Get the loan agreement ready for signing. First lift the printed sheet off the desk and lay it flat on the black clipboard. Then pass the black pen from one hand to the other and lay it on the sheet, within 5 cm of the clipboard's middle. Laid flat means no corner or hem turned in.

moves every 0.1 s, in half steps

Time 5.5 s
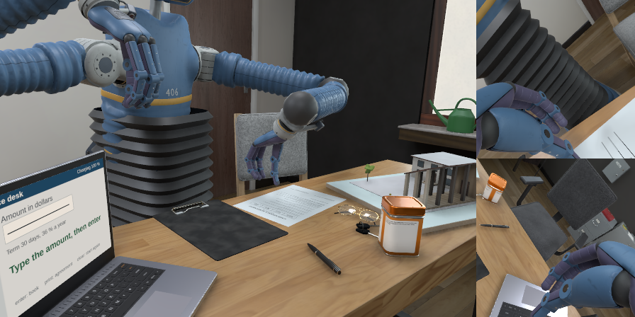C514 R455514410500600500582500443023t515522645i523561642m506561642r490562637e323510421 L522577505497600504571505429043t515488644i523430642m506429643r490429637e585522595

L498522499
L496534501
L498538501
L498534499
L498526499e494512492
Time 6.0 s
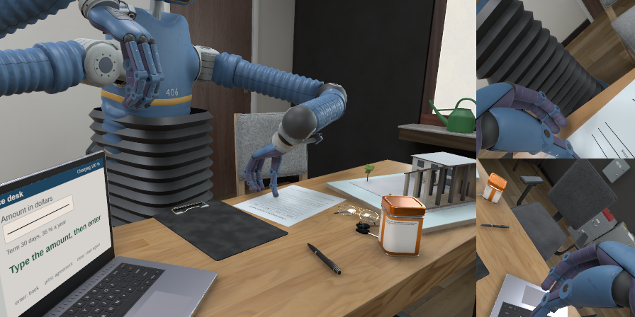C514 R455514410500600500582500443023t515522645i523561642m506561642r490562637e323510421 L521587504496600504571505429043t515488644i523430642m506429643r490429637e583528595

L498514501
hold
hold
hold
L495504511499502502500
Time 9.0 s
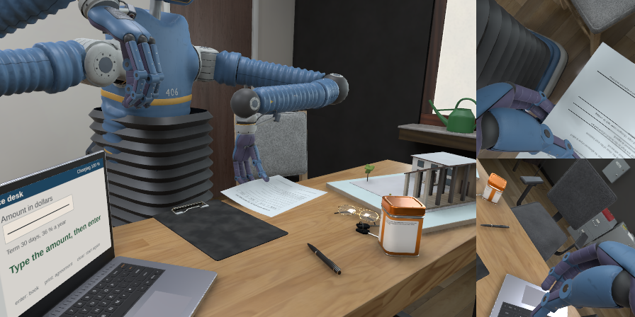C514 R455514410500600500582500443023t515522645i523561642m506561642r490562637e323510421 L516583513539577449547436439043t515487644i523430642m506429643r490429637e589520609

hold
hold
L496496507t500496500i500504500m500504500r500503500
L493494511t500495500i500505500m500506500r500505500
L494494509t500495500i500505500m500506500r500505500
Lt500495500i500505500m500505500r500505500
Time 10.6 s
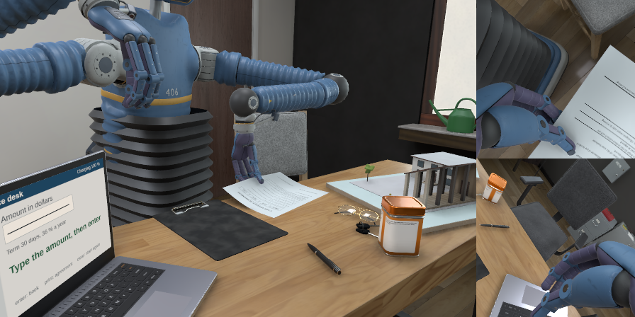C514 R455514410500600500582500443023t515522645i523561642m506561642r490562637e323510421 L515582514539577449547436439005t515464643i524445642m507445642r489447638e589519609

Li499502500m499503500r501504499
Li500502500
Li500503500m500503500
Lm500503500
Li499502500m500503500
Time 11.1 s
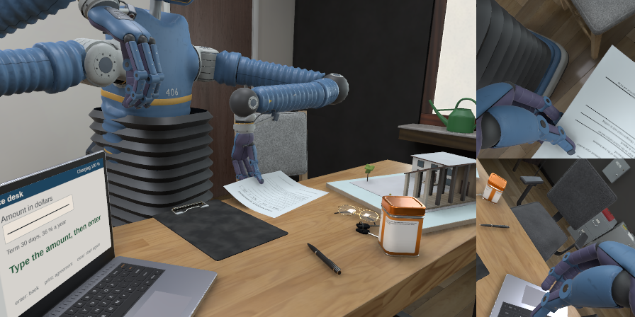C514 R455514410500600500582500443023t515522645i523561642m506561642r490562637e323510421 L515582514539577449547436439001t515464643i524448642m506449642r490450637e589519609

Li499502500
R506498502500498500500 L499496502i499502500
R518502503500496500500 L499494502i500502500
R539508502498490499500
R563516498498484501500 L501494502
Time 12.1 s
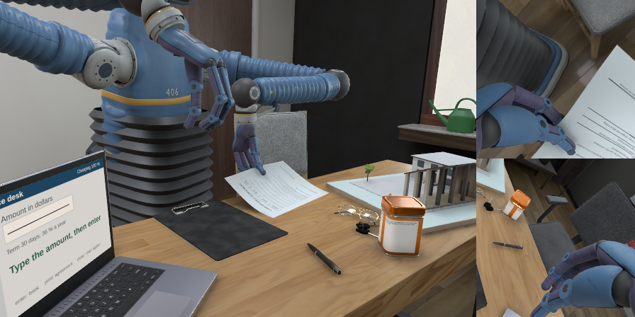C514 R486524408497600499594502467023t515522645i523561642m506561642r490562637e339461417 L517573513540577450548436440000t515465643i523450642m506450642r490450637e589515608

R611540495500472500500 L510408478500490500500
R609548497500472500500 L505404472500488500500
R604552497499470498500 L498402462500480500500
R598558498499470498500 L490410454500470500500
R590566496498472499500 L484418446500458500500e476450421
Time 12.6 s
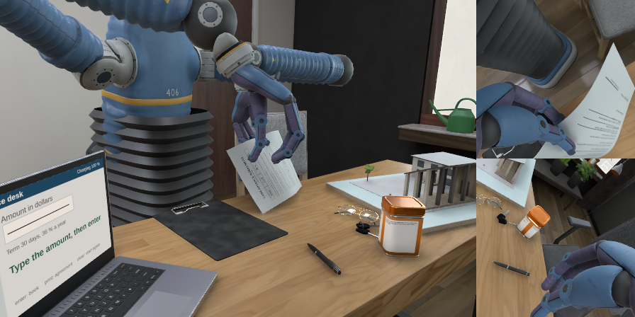C514 R514539407496600498600504493023t515522645i523561642m506561642r490562637e372447412 L517549503549577459559436451000t515465643i523450642m506450642r490450637e588502598

R584572496500472500500 L479422440498450499500
R577576498500472500500 L472430436499446498500
R571582499498472499500 L469440431500446500500
R566584499498474499500 L468452429500446500500
R565584499498474499500 L465470430498446501500
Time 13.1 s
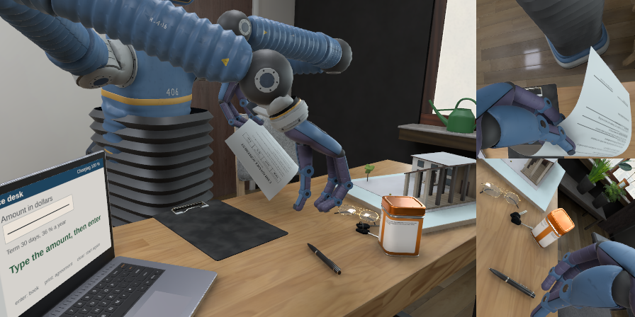C514 R533561405495600496598505518023t515522645i523561642m506561642r490562637e398457407 L510534486563577489576436485000t515465643i523450642m506450642r490450637e579490575

R560578500498476499500 L465488430497446503500e458492426
R552568500500478500500 L467502433496448507500e463504438
R537548502501484498500e555548496 L464518434495448509500
R520530501501492498500e541524501 L462534434497448512500
R510508503498496499500e524508502 L461544431497448512500
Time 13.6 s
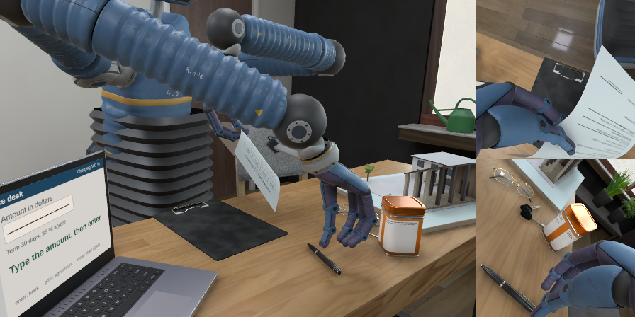C514 R544576405496600495594505532023t515522645i523561642m506561642r490562637e414469406 L501539468555582518578442525000t515465643i523450642m506450642r490450637e568492557

R501498502 L458550433495450509500
L457556438496458507500e461526452
L457558445496468505500e462520456
L455564452497484503500e458530455
L451572458498496501500
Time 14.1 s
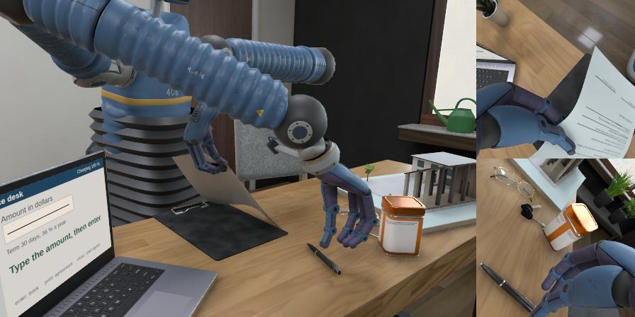C514 R544576405496600495594506533023t515522645i523561642m506561642r490562637e414469406 L488556453544584531570446548000t515465643i523450642m506450642r490450637e558498544

R501496502 L454570465
L458568470
L463564475
R499494504 L468560479e466538474
L476552483
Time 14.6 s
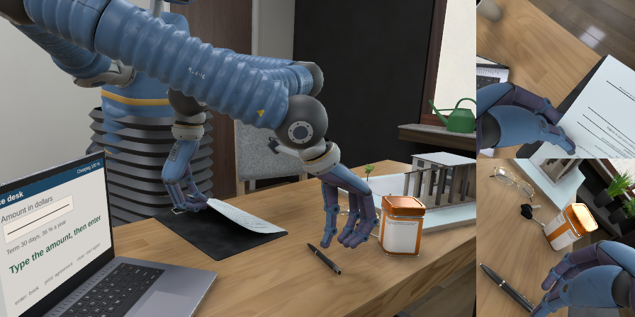C514 R544576405496600495594506533023t515522645i523561642m506561642r490562637e415469406 L479572445544584531570446548000t515465643i523450642m506450642r490450637e548509535

L482546489e475548485
L486536492e480548490
L489526495
L495510496
hold
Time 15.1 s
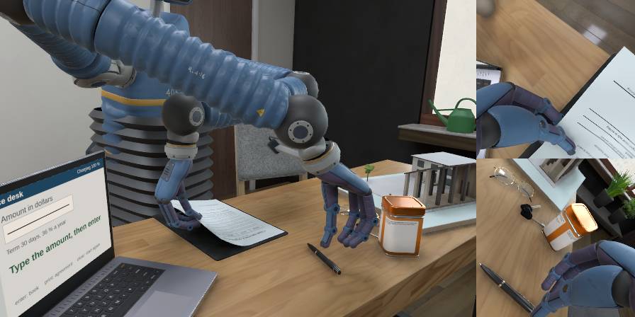C514 R544576405496600495594506533023t515522645i523561642m506561642r490562637e415469406 L476582442544585531570447548000t515465643i523450642m506450642r490450637e544516533

hold
hold
L503498505495500505500t499504500i500499500m500498500r500498500
L505498505491500510500t499508501i500495500m500495500r500495500
L506498508492500514500t499512501i500491500m500492500r500492500
L504498507492500514500t500511501i500490500m500490500r500490500
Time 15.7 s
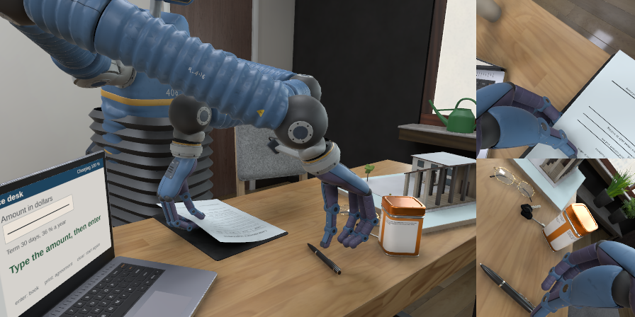C514 R544576405496600495594506533023t515522645i523561642m506561642r490562637e415469406 L476582443538589526573454550012t514472644i523445642m506445642r490445637e547519536

L505500505491500512500t500510500i500490500m500490500r500489500
L503498505491500512500t500510500i500490500m500490500r500489500
L505498505492500512500m500493500
L505498505492500512500
L494498498493500511500
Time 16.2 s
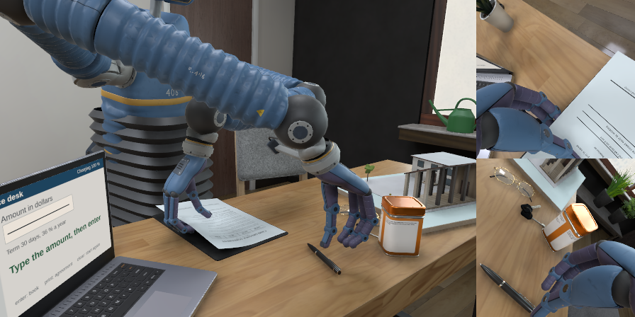C514 R544576405496600495594506533023t515522645i523561642m506561642r490562637e415469406 L477583443528594519578466553039t514486645i523432642m506432642r490431637e552525543

L484498489494500507500
L474496482494500507500
L469492477493500511500
L472490480489500518500e490526499
L479486486484500522500e503528513
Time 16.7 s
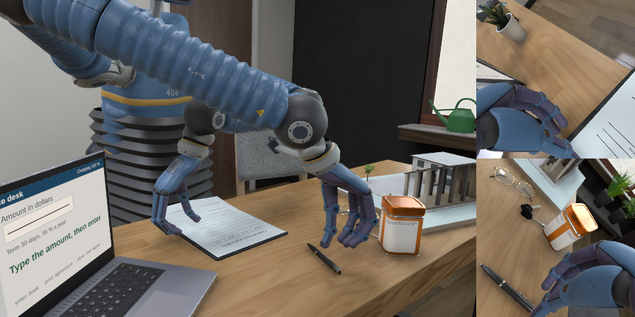C514 R544576405496600495594506533023t515522645i523561642m506561642r490562637e415469406 L470583438518598513580478555040t514486645i523431642m506431642r490430637e550530542

L489460493481500526500e522502525
L499434502480500528500e538466527
L518418517483500524500e552452539
L536420535485500517500e556474555
L555432550487500509500e555492565
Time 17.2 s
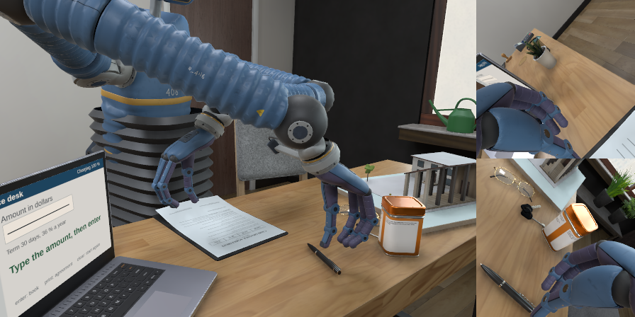C514 R544576405496600495594506533023t515522645i523561642m506561642r490562637e415469406 L471567439498600496582504557040t514486645i523431642m506431642r490430637e562523553

L565448559490500506500e555498573
L571456565493502502500
L571458565492502500500
L571462565492500500500
L569462565494500500500e538520581
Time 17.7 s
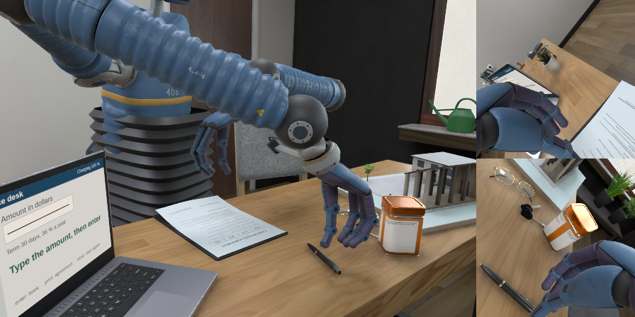C514 R544576405496600495594506533023t515522645i523561642m506561642r490562637e415469406 L490556455496599487583511555040t514486645i523431642m506431642r490430637e576522575

L565464559494502500500e531518575
L559468551494502500500
L541474538496500501500
L524486525
L511492511
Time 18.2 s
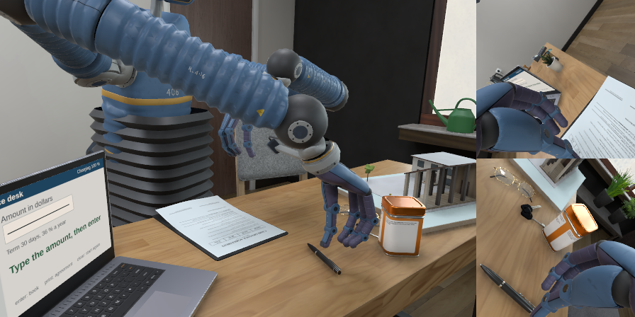C514 R544576405496600495594506533023t515522645i523561642m506561642r490562637e414469406 L503549466495598482583514554040t514486645i523431642m506431642r490430637e583524591

hold
hold
hold
R499502504
R501512504 L499496504498500499500
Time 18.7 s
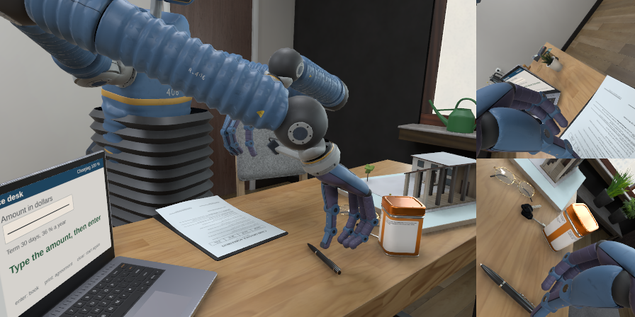C514 R544577405496600495594506533023t515522645i523561642m506561642r490562637e415469406 L503549467495598483583514554040t514486645i523431642m506431642r490430637e583523591

R501524504
R502530507
R502534507
R502532507
R500524506
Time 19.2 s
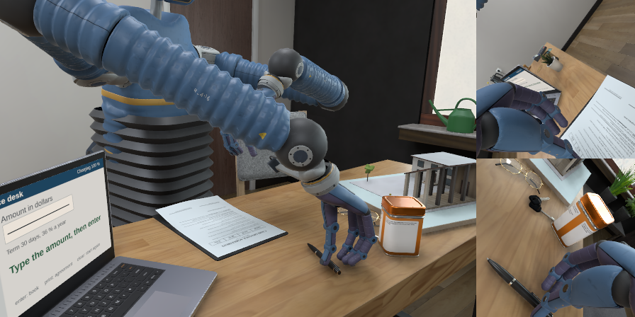C514 R545586406496600495594506533023t515522645i523561642m506561642r490562637e417473406 L503549467495598482583514554040t514486645i523431642m506431642r490430637e583524592

R500516506
hold
R499500502
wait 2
R498498501t500503500i500498501m500497500r500496500
R498496501t500505500i500497501m500495500r500495500
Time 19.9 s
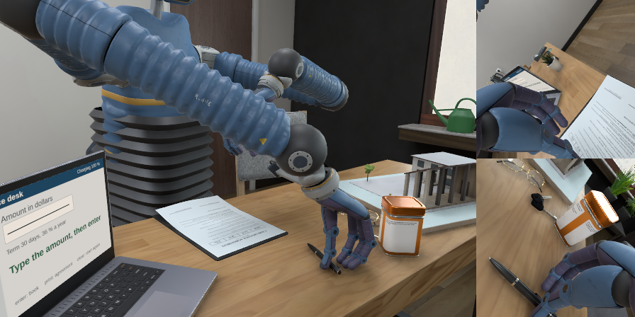C514 R545587407496600495594505533022t515522645i523560642m506560642r490561638e418475406 L503549467495598482583514554040t514486645i523431642m506431642r490430637e583524592

Ri500496501m500495500r500495500
Rt500504500i500495500m500495500r500495500
Rt500504500i500495500m500495500r500495500
Rt500504500i500495500m500495500r500495500
Rt500499500i500495500m500500499r500495500
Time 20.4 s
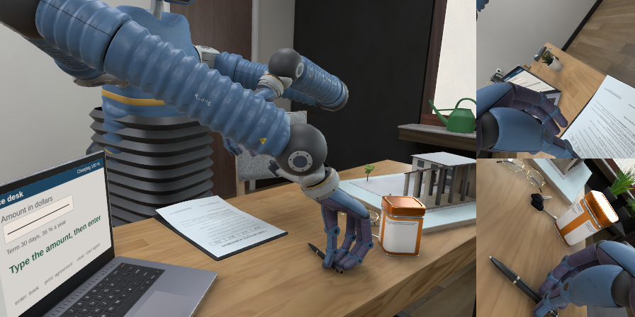C514 R545587406496600495594505533010t515527644i523553642m506552643r490552638e418475406 L503549467495598482583514554040t514486645i523431642m506431642r490430637e583524592

Rt500501500i500499499m500499499r500495500
Rt500508500i499498498m500498499
R499496502t501514500i499496498m500496499r500498499
Rt501515500i499494498r500498499
Rt501514499
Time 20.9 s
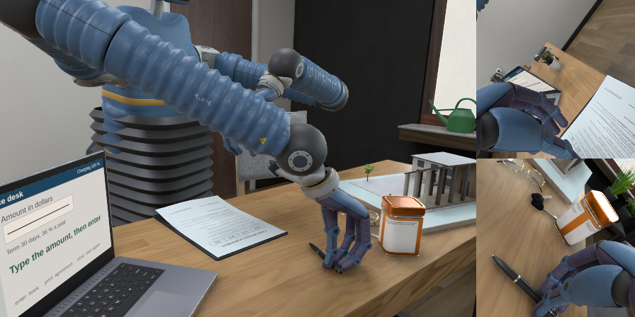C514 R545587406496600495594506533008t515528645i523552642m506551642r489548638e418474406 L503549467495598482583514554040t514486645i523431642m506431642r490430637e583524592

Rm500496498
hold
Lt500499500i500502500m500502500r500502500
R499494502 Lt500496500i500505500m500505500r500505500
R499490502 Li500505500m500505500
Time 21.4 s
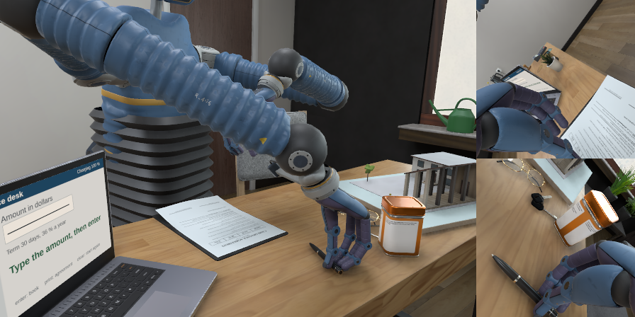C514 R545587406496600495594506533007t515528644i523551642m506551642r489548638e418474406 L503549467495598482583514554038t514486645i523433642m506433642r490432637e583524592

R496480505501498496500 Lt500496500r500503500
R492468508502496492500
R482444514505494489500e462490496 L498496501t501494500i499504499m500502499
R471424521508490486500e441486494 Lt500501500i500501500m501500500
R455420535510488480500e417492492 Lt500501500i500499500m500499500
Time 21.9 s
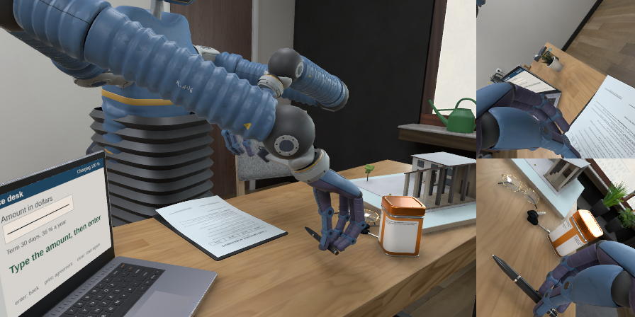C514 R542576409504600498593497537007t515529644i523552642m506551642r489548638e408471405 L503548466495598482583514554026t515479645i523439642m506438642r490436637e583524591

R437434547512486478500e399516489 Lt500501500m500499501
R426446559512486478500
R418466565512486478500 L499500502
R418470567512486478500e388542501 L498502491
R418472567512488480500e393542506 L497506481
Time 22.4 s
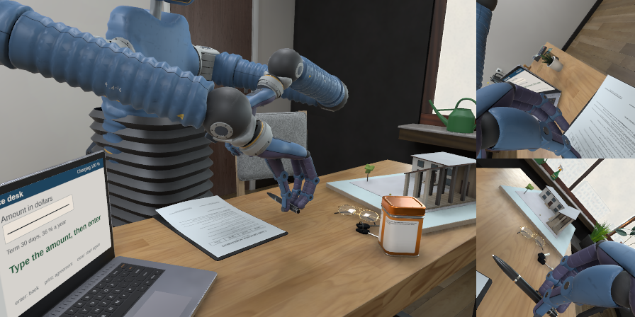C514 R524564424524597510584474547007t515529644i523552642m506551642r489548638e378477403 L503549466495598482583514554028t515480645i523437642m506437643r490436637e583524591

R422474566511488482500e404548509 L492514462502500501500
R430478558511488482500e416540512 L489520447
R449482542508492488500 L489524447
R468490526504496493500 L495528459
R486494515 L499528473
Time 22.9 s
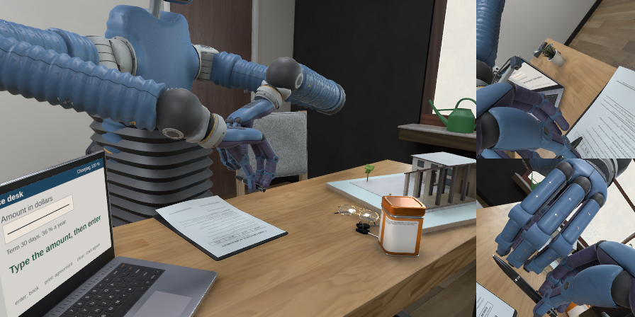C514 R509559437535592519576460551007t515529644i523552642m506551642r489548638e358485406 L501555454495598483583514554028t515480645i523437642m506437643r490436637e578526581

R496494507502498499500 L501528482
R499494504 L503524488
L502518492
hold
L498500499
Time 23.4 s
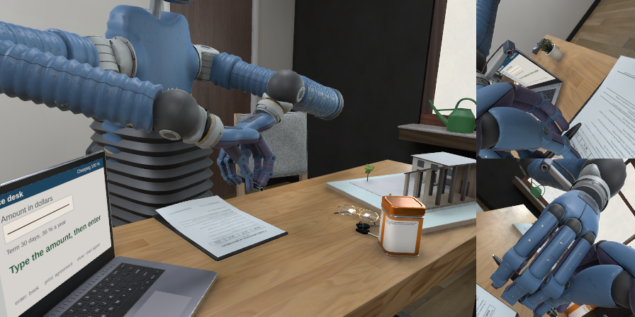C514 R508559438536591520576459551007t515529644i523552642m506551642r489548638e356486406 L501562450495598483583514554028t515480645i523437642m506437643r490436637e576530579

hold
hold
R499496502 Lt500499500i500501501m500503500r500502500
L499498502t500496499i500504500m500506499r500505500
Lt500496500i500505500m500506500
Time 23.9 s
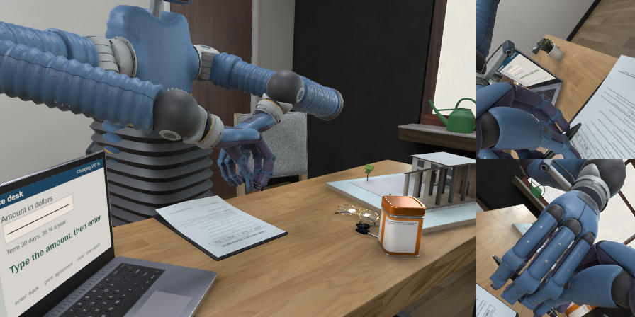C514 R508559438536591520576459551007t515529644i523552642m506551642r489548638e357486406 L501562450495598483583514554021t515477644i523440642m506441642r490439637e576530579

Lt500495500i500506500m500505500r500505500
Lt500495500i500505500m500505500r500505500
Li500506500m500506500r500505500
Lt500496500i500506500m500505500r500505500
Lt500501500i500506500m500500499r499500500
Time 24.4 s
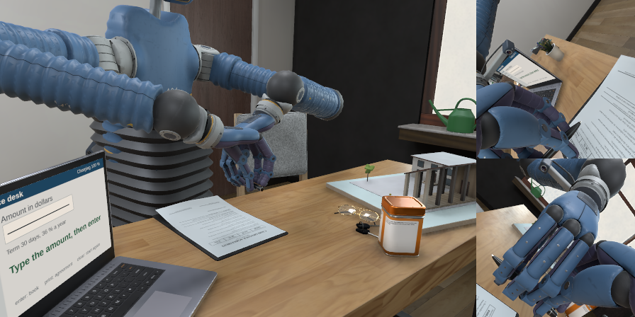C514 R508559438536591520576459551007t515529644i523551642m506551642r489548638e357486406 L501562450495598483583514554010t515473644i523449643m506448643r490445638e576530579

Rt500514499i499494498m500495498r500497499 Li500506500r500499500
Lt500497500i500501499m500502499r500501499
Lt501491500i499502498m500505499
Lt501486500i498504497m500505499
Lt501486499i498506497
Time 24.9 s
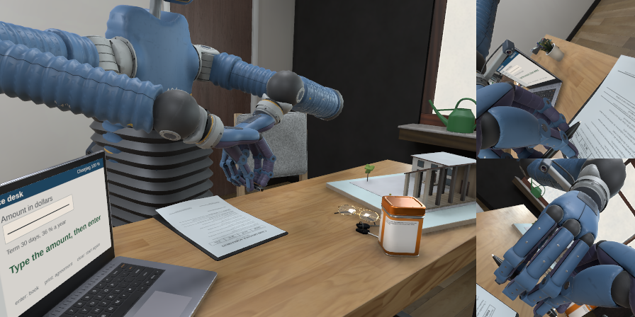C514 R508559438536591520576459551007t515529644i523551642m506551642r489548638e357486406 L501562450495598483583514554007t515471645i523450642m506448643r489445637e576530579

Lt501488499m500505498r500502499
Li499507497
Lt501490500m499506497
Rt501511500i499496499m499497499
R499498502t500504500i500498499m500499499r500499500 L501498504
Rt500499500i500501500m501500500r500501500
Rm500501500 L499498502
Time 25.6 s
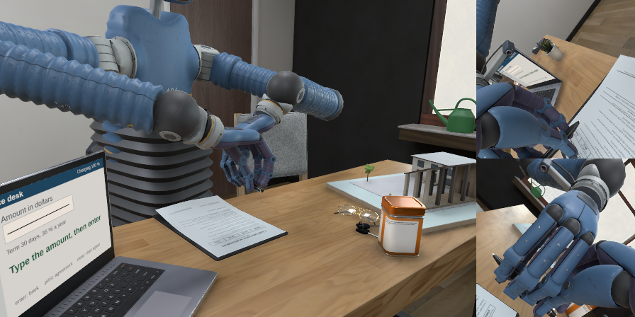C514 R508560438536591520576459551008t515528644i523552642m507551642r489548638e357486406 L501562450495598483583514554007t515471645i523450642m506448642r489445637e576531579

Rt500499500m500501500r500502500
R496488499t500499500i500501500r500502500
R496476493t500497500i500503499m500503499r500503500
R489460478t500493500i500508500m500508500r500508500
R483448464499504502500t500490500i500510500m500511500r500513500 L499496504
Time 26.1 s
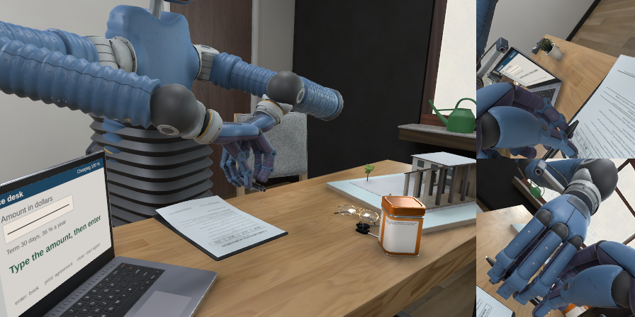C514 R507555435536591520576459551016t515525644i523557642m507556641r489553638e354485407 L501562450495598483583514554006t515471645i523450642m506448642r489446637e576531579

R471444448500508500500t500493500i500508500r500513500 L493502504502498499500
R461446438498512499500t500497500 L482510505507496498500e496494484
R454450432500514500500r500503500 L467524508511492497500e492492475
R456452432500514500500 L454538510518488496500
R461456439500514500500 L445546512522484496500
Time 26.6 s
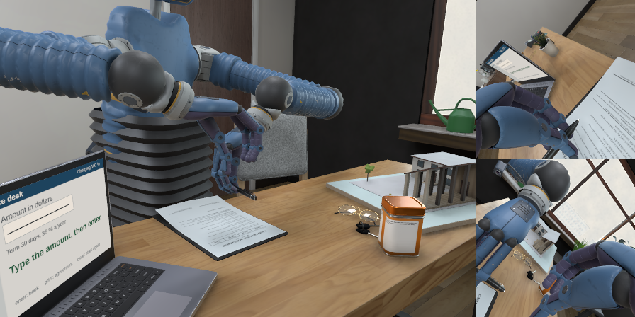C514 R497542418538591516580459543031t515518644i523565642m507564642r489566638e340488412 L495568451497600491580507560006t515471645i523450642m506448642r489446637e575529575

R467462447499512502500 L441552513522484494500
R475472464499508502500 L453548512518486495500
R485480479 L469540508514490495500
R494488492498502499500 L484534506
L491530504e490514491
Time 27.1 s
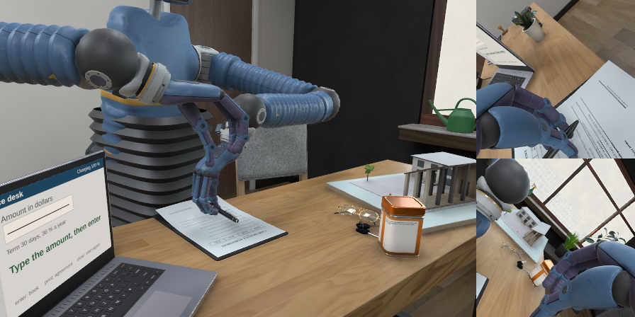C514 R492537408538591514583459538031t515518644i523565642m507564642r489566638e334490414 L485580454501600506573495568006t515471645i523450642m506448642r489446637e570530567

L495524503e493514496
R499496504 L497518503e493512496
L499510504
hold
L499496502t500490499i499506498m500506497
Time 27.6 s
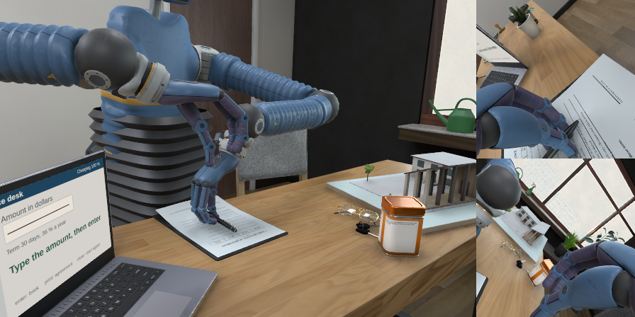C514 R492537408539591513583459538031t515518644i523565642m507564642r489566638e334490414 L484586454501600506573495568006t515471645i523450642m506448642r489446637e569532567

hold
hold
hold
Lt500495500i499503499m500503499r500500501
L499494502t500500501i499500500m500501500r500501500
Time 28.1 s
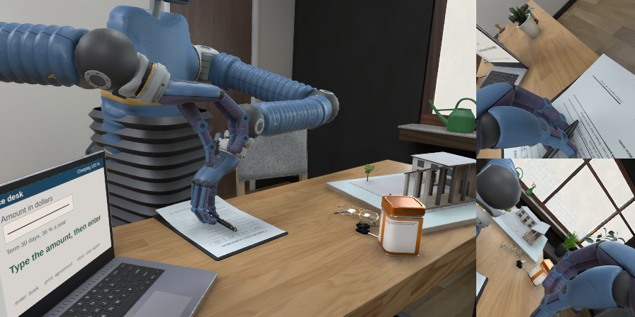C514 R492537408539591513583459538031t515518644i523565642m507564642r489566638e334490414 L484586454501600506573495568007t515471644i523449643m506448643r489446637e569532567

Lt500501500i500499500m500499500r500499500
L499494502
L499484502t500500499i500499499m500499499r500498500
L499470502t500501500m500499499r500498500
L501452504t500505500i500495499m500495499r500495500
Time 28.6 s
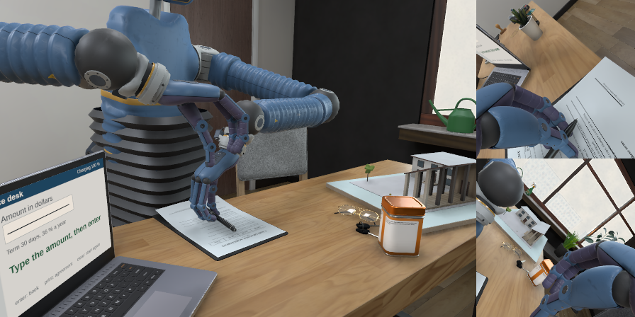C514 R492537408539591513583459538031t515518644i523565642m507564642r489566638e334490414 L484583454502600506573495568011t515472644i523447642m506446643r489444637e570531567

L501438511t500510500i500489500m500491499r500492500
L504426524500494500500t500512500i500488500m500489500r500490500
L506420539500488500500t500508500i500492500e524456519
L511416551500486500500t500502500m500497500r500497500e529452531
L511414557500484500500e528454535
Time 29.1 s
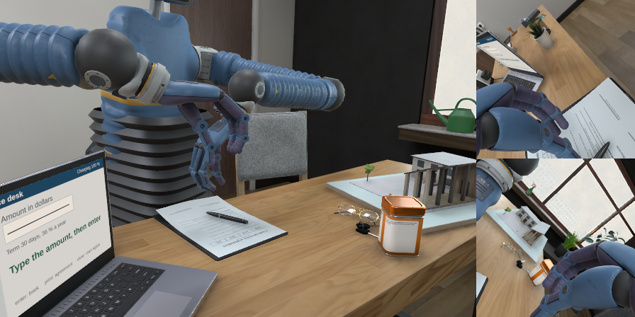C514 R492537408539591513583459538031t515518644i523565642m507564642r489566638e334490414 L485564461501600506568495573035t515484644i523434642m506434642r489433637e575520572

L511420557500486500500e524458534
L509430550502488501500e521464529
L505448536502490501500e514474518
L504468524500494500500e506484510
L501484511
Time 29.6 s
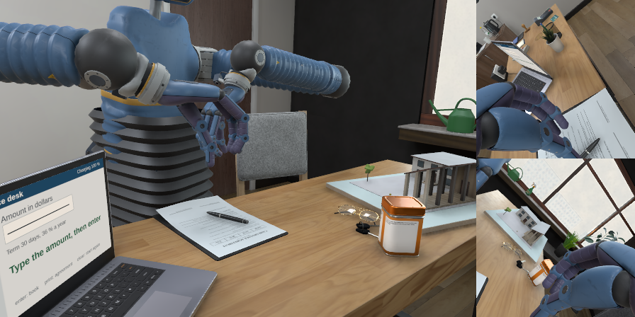C514 R492537408539591513583459538031t515518644i523565642m507564642r489566638e334490414 L488549472501600506560495580034t515483644i523434642m506434642r489433637e581511580

L501492504
hold
hold
hold
hold
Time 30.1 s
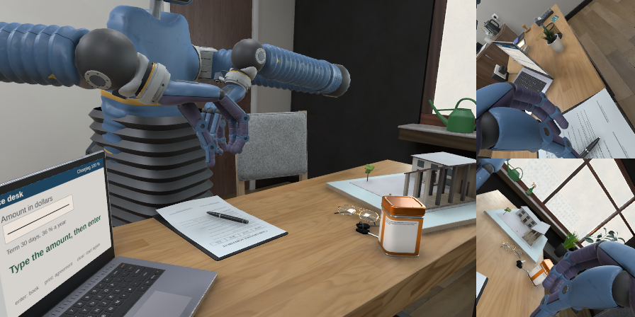C514 R492537408539591513583459538031t515518644i523565642m507564642r489566638e334490414 L488548472500600506560495580034t515483644i523434642m506434642r489433637e581511580

hold
hold
hold
hold
hold
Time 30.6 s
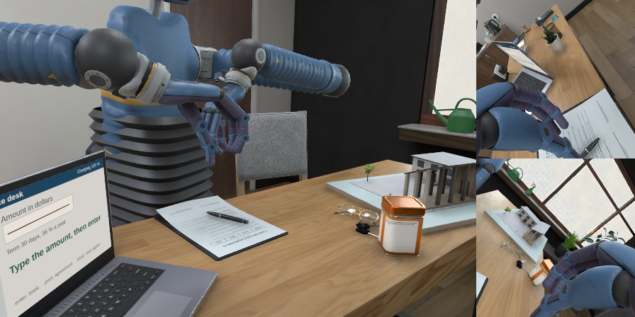C514 R492537408539591513583459538031t515518644i523565642m507564642r489566638e334490414 L488548472500600506560495580034t515483644i523434642m506434642r489433637e581511580

done
